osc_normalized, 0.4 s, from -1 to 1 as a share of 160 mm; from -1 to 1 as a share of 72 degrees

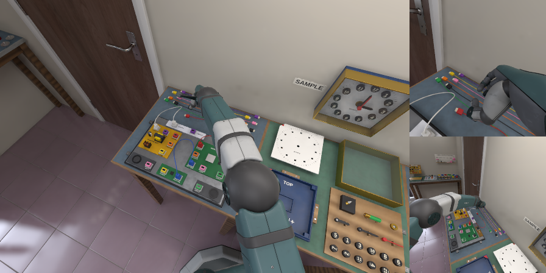R 26 812 92, -37 22 -90, 49 87 1, 11, tips 17 29 107, 17 65 108, 6 43 75. Base. Head 77 58. Camera -45 240 743, 11 51 -85, 98 -22 0

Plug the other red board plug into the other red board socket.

[-0.114, 0.050, -0.428, -0.001, 0.000, 0.018, 0.77, 0.000, 0.000, 0.000, 0.000, 0.000, 0.000, 0.000, 0.000, 0.000, 0.000, 0.000, 0.000, 0.000, 0.000]
